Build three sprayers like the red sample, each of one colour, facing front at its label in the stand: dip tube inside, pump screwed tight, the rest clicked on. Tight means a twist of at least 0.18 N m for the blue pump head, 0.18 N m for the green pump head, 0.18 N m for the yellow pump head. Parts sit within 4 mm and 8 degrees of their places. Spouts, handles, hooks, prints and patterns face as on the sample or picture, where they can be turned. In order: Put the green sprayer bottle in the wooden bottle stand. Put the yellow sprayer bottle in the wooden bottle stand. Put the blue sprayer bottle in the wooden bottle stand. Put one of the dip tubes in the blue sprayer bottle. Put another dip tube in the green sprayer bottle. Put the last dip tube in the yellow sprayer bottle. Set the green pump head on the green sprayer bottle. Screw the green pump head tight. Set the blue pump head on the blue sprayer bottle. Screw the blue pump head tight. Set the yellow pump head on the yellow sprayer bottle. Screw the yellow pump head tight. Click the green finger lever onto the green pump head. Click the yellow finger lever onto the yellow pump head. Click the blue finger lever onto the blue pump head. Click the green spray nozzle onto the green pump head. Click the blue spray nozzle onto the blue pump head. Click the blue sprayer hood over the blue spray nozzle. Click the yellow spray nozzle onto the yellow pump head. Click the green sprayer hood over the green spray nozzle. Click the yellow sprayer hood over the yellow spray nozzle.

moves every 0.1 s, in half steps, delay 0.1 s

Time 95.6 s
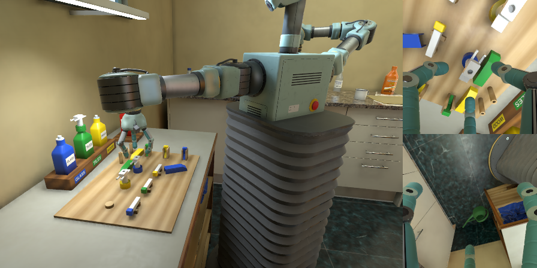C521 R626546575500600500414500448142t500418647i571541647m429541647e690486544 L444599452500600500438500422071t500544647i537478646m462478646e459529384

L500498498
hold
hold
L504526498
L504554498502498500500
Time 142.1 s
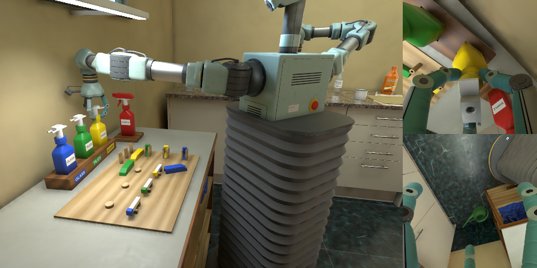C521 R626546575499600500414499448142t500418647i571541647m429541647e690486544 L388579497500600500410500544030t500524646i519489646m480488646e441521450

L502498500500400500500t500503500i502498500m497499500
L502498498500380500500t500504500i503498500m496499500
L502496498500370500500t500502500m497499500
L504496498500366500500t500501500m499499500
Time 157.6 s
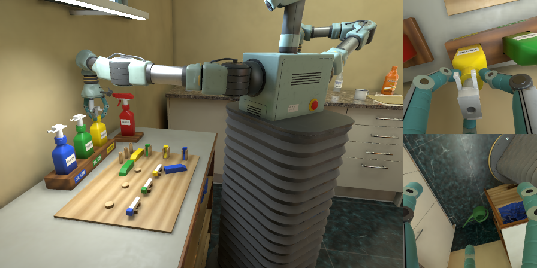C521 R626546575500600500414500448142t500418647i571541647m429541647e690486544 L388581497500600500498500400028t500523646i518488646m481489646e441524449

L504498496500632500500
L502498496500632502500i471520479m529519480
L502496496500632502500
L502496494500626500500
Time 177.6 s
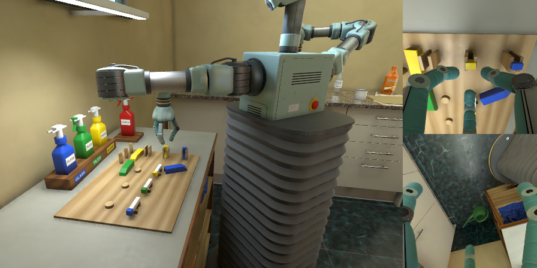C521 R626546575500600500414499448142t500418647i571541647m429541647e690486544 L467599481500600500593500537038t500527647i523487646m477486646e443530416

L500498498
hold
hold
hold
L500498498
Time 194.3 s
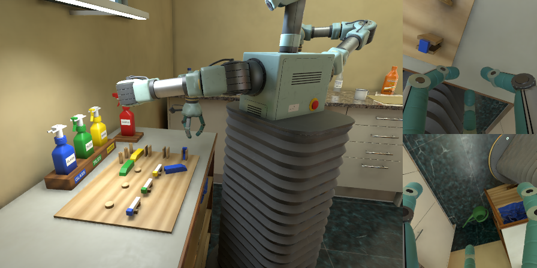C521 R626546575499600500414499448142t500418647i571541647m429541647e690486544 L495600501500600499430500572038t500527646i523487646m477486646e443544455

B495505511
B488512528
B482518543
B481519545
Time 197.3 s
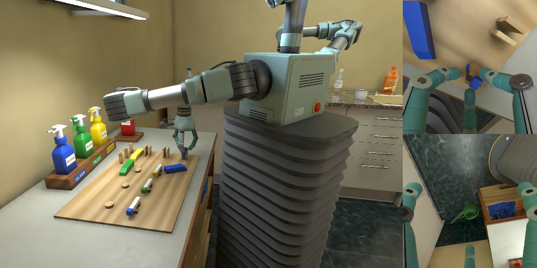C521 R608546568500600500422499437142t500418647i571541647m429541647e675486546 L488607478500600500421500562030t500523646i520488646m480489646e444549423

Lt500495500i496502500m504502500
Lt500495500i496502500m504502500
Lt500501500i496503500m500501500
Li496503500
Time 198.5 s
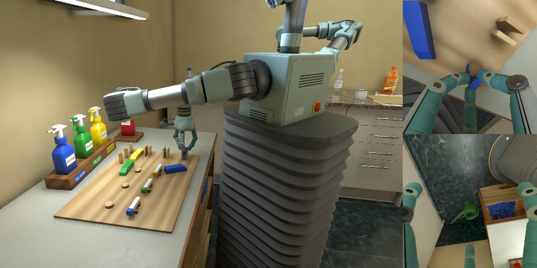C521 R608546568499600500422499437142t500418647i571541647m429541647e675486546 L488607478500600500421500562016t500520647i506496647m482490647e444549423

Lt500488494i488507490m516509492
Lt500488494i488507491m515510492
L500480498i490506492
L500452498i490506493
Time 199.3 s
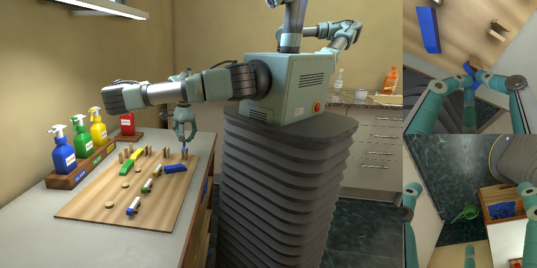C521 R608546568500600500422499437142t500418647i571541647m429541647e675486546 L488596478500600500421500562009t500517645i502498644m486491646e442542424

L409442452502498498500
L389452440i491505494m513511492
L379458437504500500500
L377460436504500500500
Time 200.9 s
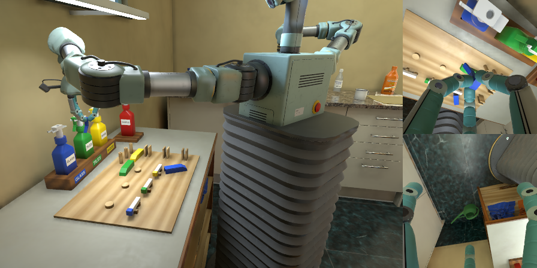C521 R608546568500600500422500437142t500418647i571541647m429541647e675486546 L401562434502600509420496560009t500518645i502499644m486491645e449523384

L405470454i492504495m512513492
L430476467
L456482478
L481488492
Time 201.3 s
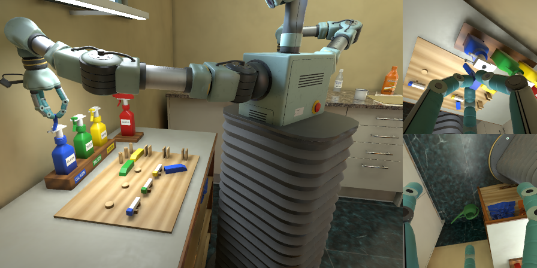C521 R607546568500600500422500437142t500418647i571541647m429541647e675486546 L385557426503599511420496560009t500518645i502499644m485492645e446518394

hold
hold
hold
hold
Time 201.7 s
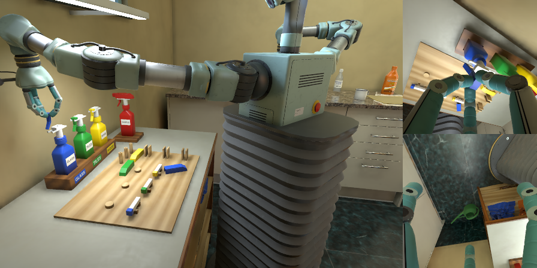C521 R608546568500600500422500437142t500418647i571541647m429541647e675486546 L382556425502599510421496561009t500518645i502499644m485492646e445516397

hold
hold
L506496501
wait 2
Lt500488495i493504496m513513491
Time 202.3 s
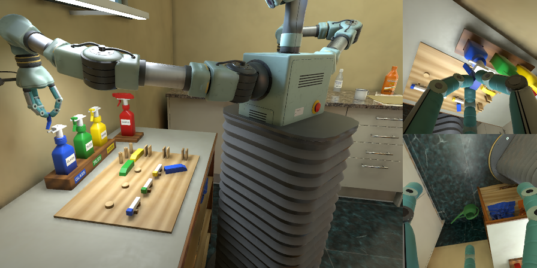C521 R608546568500600500422500437142t500418647i571541647m429541647e675486546 L382556425502599510421496561009t500518645i502499644m485492646e445517397

hold
hold
L504498499504498500500
L504502497508498501500
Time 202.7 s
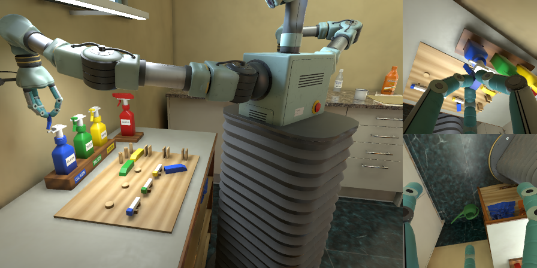C521 R608546568500600500422500437142t500418647i571541647m429541647e675486546 L382556425502599510421496561009t500518646i502499644m485492645e445517396

L504508497
L502514498504500500500
L502518498
L502522498
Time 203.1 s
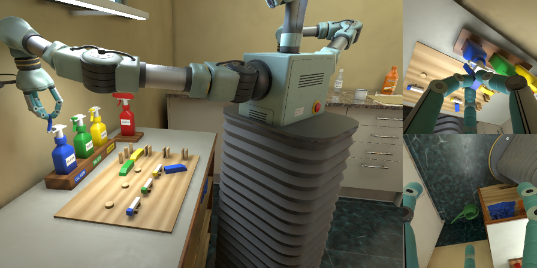C521 R608546568500600500422500437142t500418647i571541647m429541647e675486546 L382558425502599514420493560009t500518646i502499644m485492645e446518394

L504514500
L504506500
hold
hold
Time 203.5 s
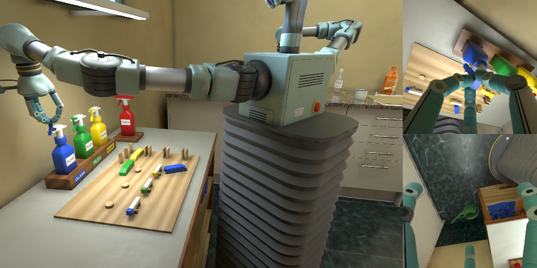C521 R608546568500600500422500437142t500418647i571541647m429541647e675486546 L382562425502599514420493560009t500518646i502499644m485492645e446520393

L504516500500502502500
L502536500498504502500t500487494i494503496m513514491
L502540498498504500500
L502528498
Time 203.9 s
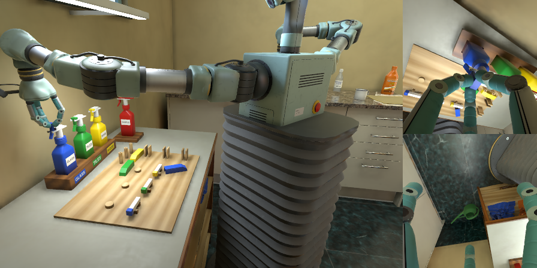C521 R608546568500600500422500437142t500418647i571541647m429541647e675486546 L382567425502599513421493561009t500518646i502499644m485492646e446523393

L502512498
hold
hold
hold
Lt500493497i497502498m507507496
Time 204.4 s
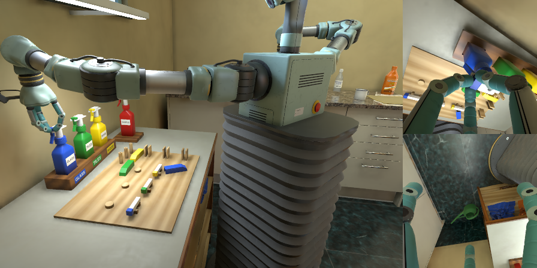C521 R608546568500600500422500437142t500418647i571541647m429541647e675486546 L382569425502599513421494562009t500518646i502499644m485492646e446523392

L504492500498500502500t500501500i499500500m501500500
L504484500492500501500t500502500i501499500m499499500
L504476500486500502500t500502500i502499500m498499500
L503470504484500502500t500503500i504498500m497499500
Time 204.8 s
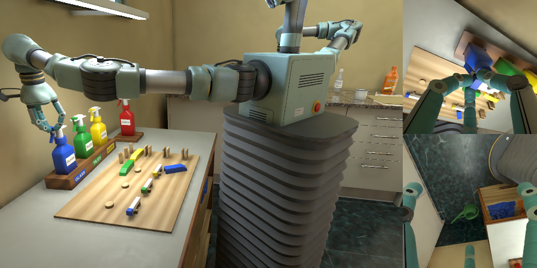C521 R608546568500600500422500437142t500418647i571541647m429541647e675486546 L382568425502600510421495562013t500520646i503498644m483491646e446523393

L505470507483500504500t500505500i510494501m495497500
L505478507488500502500i514492502
Lt500501500i513493502m499499500
Lt500499500i508495501
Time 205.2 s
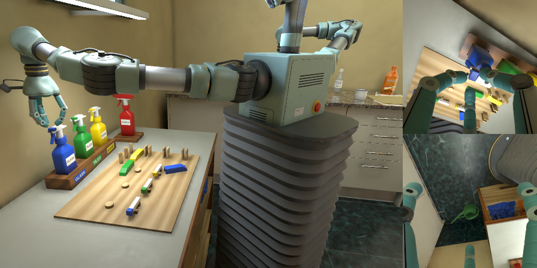C521 R608546568500600500422500437142t500418647i571541647m429541647e675486546 L383563426500600500421500562027t500525646i514492646m479488646e445520396

L502496498
Li502499500
Lt500496500i497502500m503502500
L504498500
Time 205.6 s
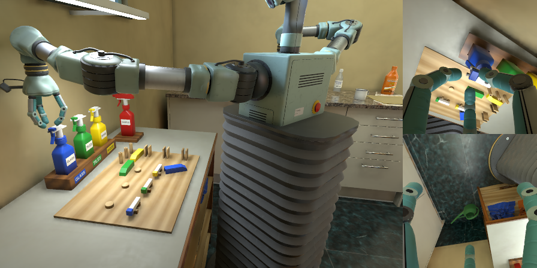C521 R608546568500600500422500437142t500418647i571541647m429541647e675486546 L382563426500600500421500562030t500524646i520489646m480489646e445520396

L504500502500498500500t500496500i496502500m503502500
L504500502t500496500i496502500m504502500
L502500502500498500500t500496500i496502500
L502500502500498500500t500496500i496502500m504502500
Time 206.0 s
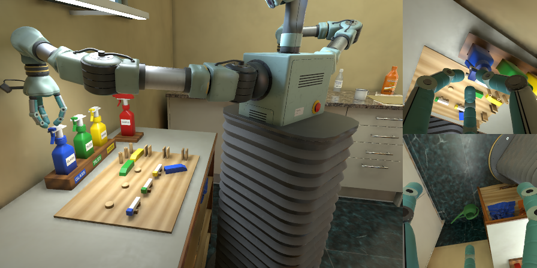C521 R608546568500600500422500437142t500418647i571541647m429541647e675486546 L383564426500600500421500561020t500518646i515491646m484491646e445520396

L504500502t500496500i496502500m504502500
L504498502500496500500t500496500i496502500m504502500
L504500502t500496500i496503500m504502500
L504506502t500496500i496503500m504502500
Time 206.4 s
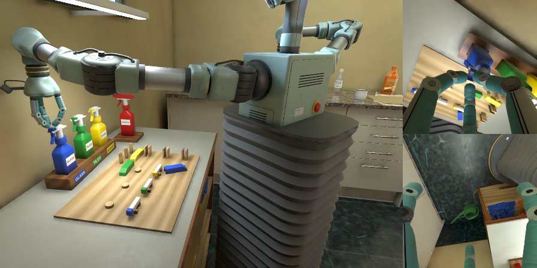C521 R608546568500600500422500437142t500418647i571541647m429541647e675486546 L383564427500600500420500560010t500513646i510494647m488493646e445520397

L504510500500502500500t500496500i496503500m504502500
L502508498500510500500t500496500i496502500m504502500
L502504498500514500500t500496500i496502500m504502500
L502508498500512500500t500496500m504503500
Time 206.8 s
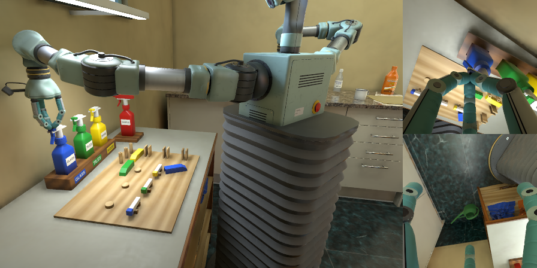C521 R608546568500600500422500437142t500418647i571541647m429541647e675486546 L383566427500600500422500562001t500508646i507496647m493495647e445521397

L502516498t500498499i496503498m502502499
L500522498500504500500t500494497i490506494m507505496
L498526498t500491495i486508491m511507493
L498526498i486508491
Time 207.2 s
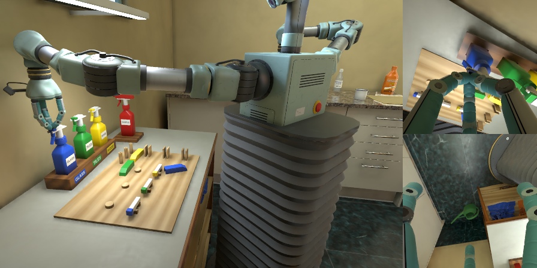C521 R609546568499600500422499437142t500418647i571541647m429541647e675486546 L383566427499600501425499566000t500507646i506496648m494496646e445522396

L498516498t500491496
L499498496498498498500
L499486496498496498500
L500484496
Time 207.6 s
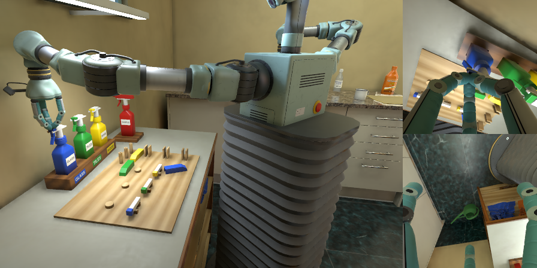C521 R608546568500600500422499437142t500418647i571541647m429541647e675486546 L382566427500600500424500565000t500506646i506496647m494496646e445521397

Lt500492496i487507493m510507494
Lt500491495i486508492m511507493
hold
hold
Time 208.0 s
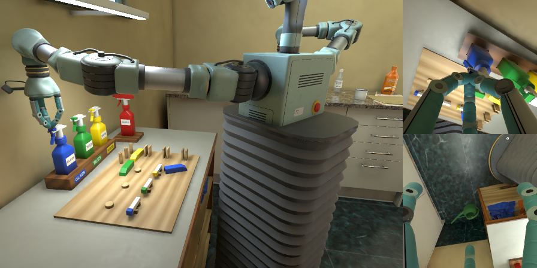C521 R608546568500600500422500437142t500418647i571541647m429541647e675486546 L383565427500600500424500565000t500506646i506497648m494496646e445520397

hold
hold
Lt500496498i492504496m505504497
Lt500497499i494503497m504503498
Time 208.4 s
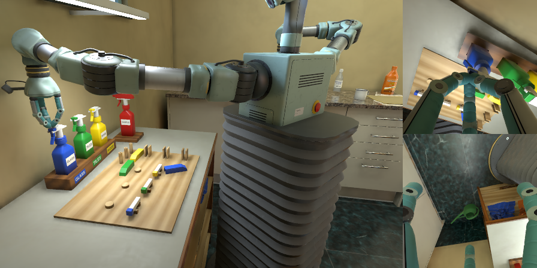C521 R608546568500600500422500437142t500418647i571541647m429541647e675486546 L382565427500600500424500565000t500507647i506496648m493496647e445520397

Lt500497498i494503496
hold
L502496500m504503497
L504496500
L526488499500492500500t500500499i497501497m501501498
L557478497500480500500t500509500i506496499m493496500
L589494497500466500500t500516500i514492499m486493500
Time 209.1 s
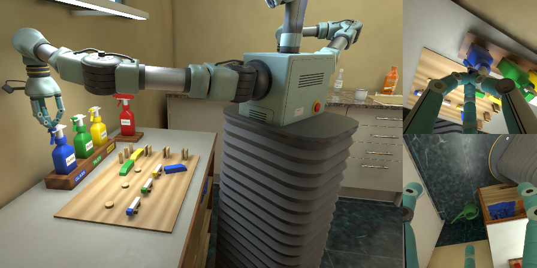C521 R607546568500600500422500437142t500418647i571541647m429541647e675486546 L385564427500600500422500562000t500508646i507496647m493496646e446521392

L611524496500458500500t500515500i514492500m486493500
L623554497500454500500m491495501
L625570497502452500500t500502501
L625576499502452498500
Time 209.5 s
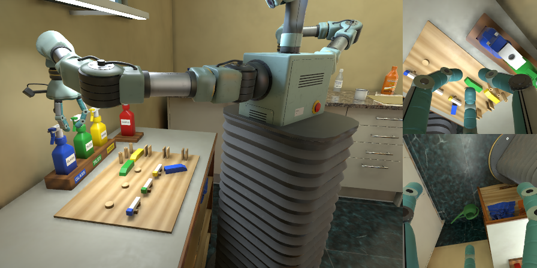C521 R608546568500600500422500437142t500418647i571541647m429541647e675486546 L402568427499600499410500543030t500524646i519489646m480489646e451525379

L625578501502452498500
L625578501500452498500
L625580499500452498500t500500499
Re496498501 L623578499502450498500e529506463
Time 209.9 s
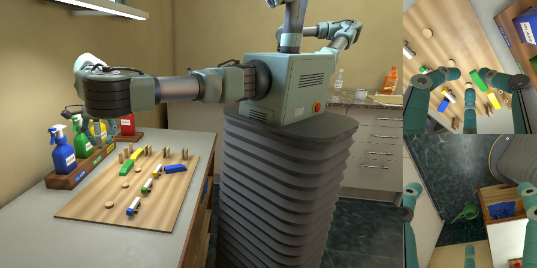C521 R608546568500600500422500437142t500418647i571541647m429541647e675486546 L425582427499600499401499513032t500524647i521488646m479488647e460526365

L623578499502450498500
L619574501502452498500
L613570500500456498500
L591556499500464498500
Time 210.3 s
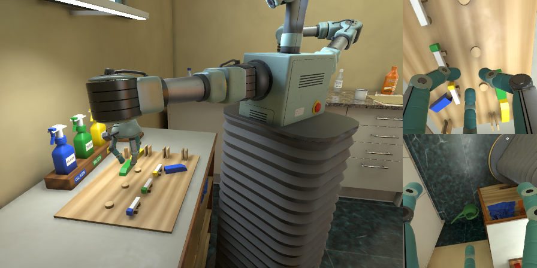C521 R608546568500600500422500437142t500418647i571541647m429541647e675486546 L448598427499600500402499482032t500524646i521488646m479488647e465527359

L566540500502474498500
L536522499502484498500
L516508498
L504500499500498500500
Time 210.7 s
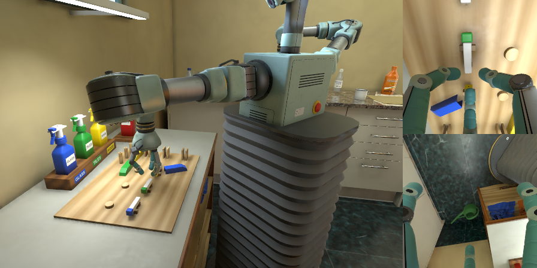C521 R608546568500600500422499437142t500418647i571541647m429541647e675486546 L462607427500600500407500464032t500524646i521488646m479488647e465528359

hold
hold
L500520500
L500540500
L500546498
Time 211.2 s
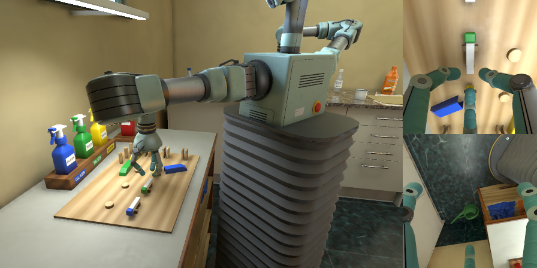C521 R608546568500600500422500437142t500418647i571541647m429541647e675486546 L462608427500600500407500463032t500524646i521488646m479488647e464528360

L500534498
L502518498
hold
hold
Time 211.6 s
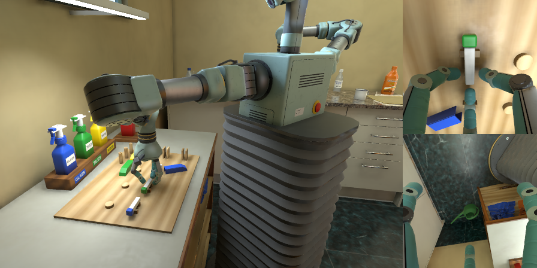C521 R608546568500600500422500437142t500418647i571541647m429541647e675486546 L462615427500600500407500463032t500524646i521488646m479488647e462529362

hold
Lt500496500i496502500m505502500
hold
Lt500496500i496502500m505503499
Lt500496500i496503500m505503499
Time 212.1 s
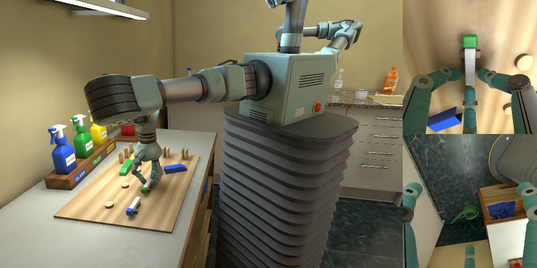C521 R608546568500600500422499437142t500418647i571541647m429541647e675486546 L462615427500600500407500463026t500521646i519489647m482490647e462529362

Lt500496500i496503500m504503500
Lt500496500i496503500m504502500
Lt500496500i496502500m504502500
Lt500501500i499500500m504502500
